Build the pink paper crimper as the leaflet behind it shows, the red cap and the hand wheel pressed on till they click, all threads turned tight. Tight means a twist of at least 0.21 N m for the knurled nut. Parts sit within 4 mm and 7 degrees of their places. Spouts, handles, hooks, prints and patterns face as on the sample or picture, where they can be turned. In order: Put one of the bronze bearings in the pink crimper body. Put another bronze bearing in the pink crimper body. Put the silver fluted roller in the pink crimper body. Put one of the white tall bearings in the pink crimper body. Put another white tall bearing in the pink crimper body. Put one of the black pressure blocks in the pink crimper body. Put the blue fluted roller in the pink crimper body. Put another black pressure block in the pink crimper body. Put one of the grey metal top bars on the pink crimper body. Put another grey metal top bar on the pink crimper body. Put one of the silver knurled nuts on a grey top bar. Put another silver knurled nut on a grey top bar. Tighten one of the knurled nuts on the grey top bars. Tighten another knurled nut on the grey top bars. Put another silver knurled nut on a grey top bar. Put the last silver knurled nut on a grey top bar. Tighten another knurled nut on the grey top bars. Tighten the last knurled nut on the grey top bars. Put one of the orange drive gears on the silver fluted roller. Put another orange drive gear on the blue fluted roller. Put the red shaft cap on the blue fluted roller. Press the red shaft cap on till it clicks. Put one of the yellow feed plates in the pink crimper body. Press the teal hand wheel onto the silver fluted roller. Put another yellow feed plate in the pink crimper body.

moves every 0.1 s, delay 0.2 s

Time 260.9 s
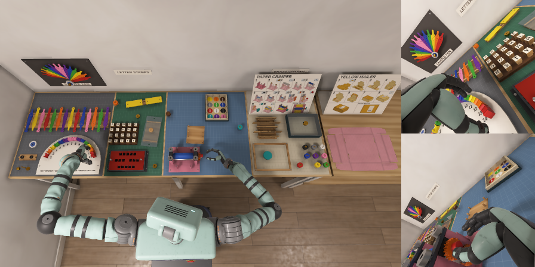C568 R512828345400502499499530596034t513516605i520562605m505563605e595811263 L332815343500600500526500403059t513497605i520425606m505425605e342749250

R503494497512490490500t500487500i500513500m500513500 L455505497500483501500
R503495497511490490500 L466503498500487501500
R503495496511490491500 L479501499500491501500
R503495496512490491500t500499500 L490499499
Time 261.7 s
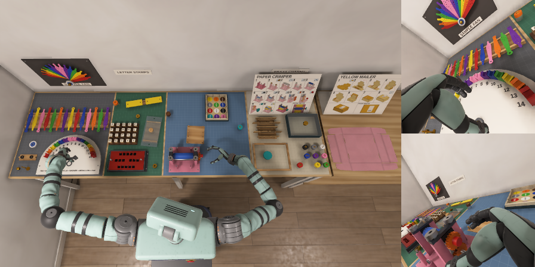C568 R515824342410537477474499597071t513497605i520581605m505581605e596807266 L306818342500600500555500417059t513497605i520425606m505425605e342754255

R502495496512490490500
R502495495512490490500
R503495495511490490500
R503495496511490490500
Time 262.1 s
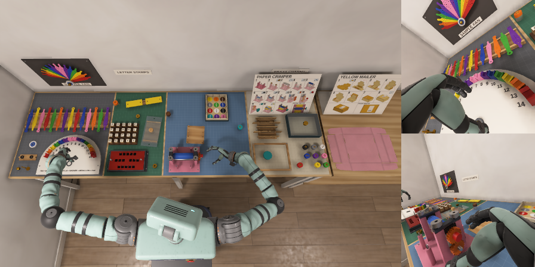C568 R516823341421555472459487590071t513497605i520581605m505581605e597803269 L306818342500600500555500417059t513497605i520425606m505425605e342754255

R502495495511490491500
R502495495511490491500
R502495495512490490500
R502495495512490490500
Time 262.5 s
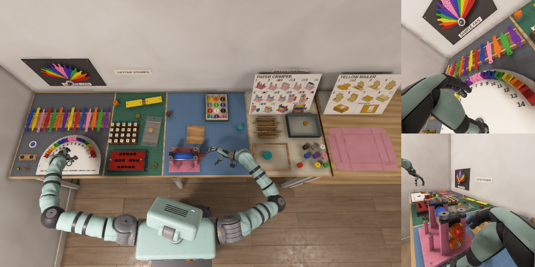C568 R517822339435571471443480580071t513497605i520581605m505581605e598800271 L306818342500600500555500417059t513497605i520425606m505425605e342754255

R502496495511490490500
R502496495511491490500
R502495495512491490500
R502496494511490490500
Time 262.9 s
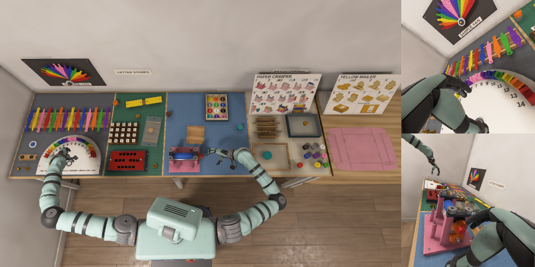C568 R518821337452584477428477566071t513497605i520581605m505581605e598797273 L306818342500600500555500417059t513497605i520425606m505425605e342754255

R502496494511490491500
R502496494511490491500
R502496494511490490500
R502496495512490490500
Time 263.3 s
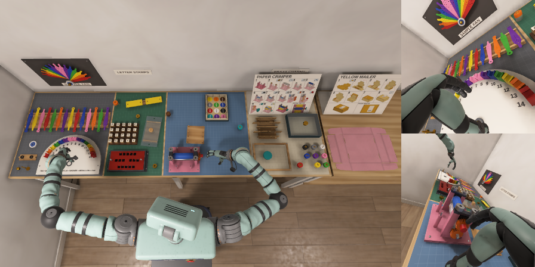C568 R520820336468594487416479551071t513497605i520581605m505581605e599793275 L306818342500600500555500417059t513497605i520425606m505425605e342754255

R502496494512490490500
R502496494511490490500
R502496494511490490500
R502497494511490490500
